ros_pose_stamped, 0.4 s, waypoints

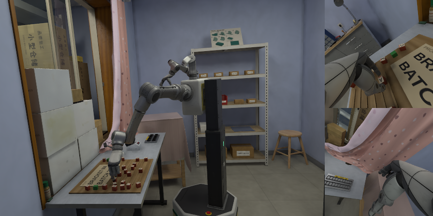R 407 -239 484, 0 0 -100, 100 0 0, 104, tips 9 -10 133, 25 112 135, 7 113 135, -11 113 131. L 311 794 44, 0 0 -100, 38 -92 0, 17, tips 15 -27 134, 16 -73 136, 7 -47 80, -11 -44 72. Base. Camera -474 1725 598, 43 -89 -14, -90 -42 -7
right_pose: {position: {x: 0.4074, y: -0.2392, z: 0.4835}, orientation: {x: -0.707, y: -0.707, z: 0.002, w: 0.000}}
right_gripper: {position: 0.1037}
right_thumb: {thumb_x: 0.0088, thumb_y: -0.0100, thumb_z: 0.1331}
right_index: {index_x: 0.0249, index_y: 0.1123, index_z: 0.1349}
right_middle: {middle_x: 0.0065, middle_y: 0.1127, middle_z: 0.1353}
right_ring: {ring_x: -0.0114, ring_y: 0.1131, ring_z: 0.1313}
left_pose: {position: {x: 0.3114, y: 0.7940, z: 0.0442}, orientation: {x: -0.981, y: -0.196, z: 0.001, w: 0.001}}
left_gripper: {position: 0.0168}
left_thumb: {thumb_x: 0.0147, thumb_y: -0.0275, thumb_z: 0.1345}
left_index: {index_x: 0.0164, index_y: -0.0735, index_z: 0.1357}
left_middle: {middle_x: 0.0066, middle_y: -0.0475, middle_z: 0.0800}
left_ring: {ring_x: -0.0108, ring_y: -0.0435, ring_z: 0.0719}
base: {forward: 0.0000, left: 0.0000, turn_left: 0.000}

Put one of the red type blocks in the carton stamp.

right_pose: {position: {x: 0.4066, y: -0.2395, z: 0.4837}, orientation: {x: -0.707, y: -0.707, z: 0.002, w: 0.000}}
left_pose: {position: {x: 0.3109, y: 0.7936, z: 0.0350}, orientation: {x: -0.981, y: -0.192, z: -0.001, w: -0.002}}
left_gripper: {position: 0.0170}
left_thumb: {thumb_x: 0.0145, thumb_y: -0.0264, thumb_z: 0.1339}
left_index: {index_x: 0.0157, index_y: -0.0742, index_z: 0.1356}
left_middle: {middle_x: 0.0065, middle_y: -0.0467, middle_z: 0.0801}
left_ring: {ring_x: -0.0103, ring_y: -0.0436, ring_z: 0.0718}
base: {forward: 0.0001, left: 0.0000, turn_left: 0.000}
